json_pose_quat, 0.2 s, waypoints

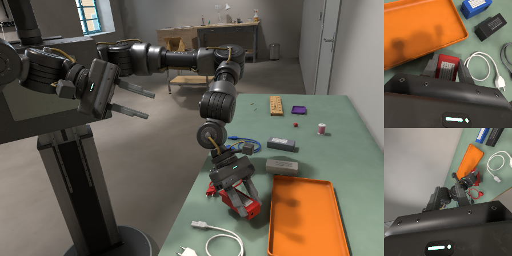R 528 199 1178, 41 81 -41, 18 -51 -84, 34. L 616 402 876, 63 12 -76, 18 -98 0, 45. Camera 1034 64 1355, -82 38 -42, 45 89 -8
{"right": {"position": [0.528, 0.199, 1.178], "rotation": [0.493, -0.839, 0.028, -0.227], "gripper": 0.034}, "left": {"position": [0.616, 0.402, 0.876], "rotation": [0.032, -0.935, -0.084, -0.342], "gripper": 0.045}}

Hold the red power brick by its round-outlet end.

{"right": {"position": [0.527, 0.198, 1.178]}, "left": {"position": [0.614, 0.402, 0.852], "rotation": [0.031, -0.935, -0.084, -0.343], "gripper": 0.035}}
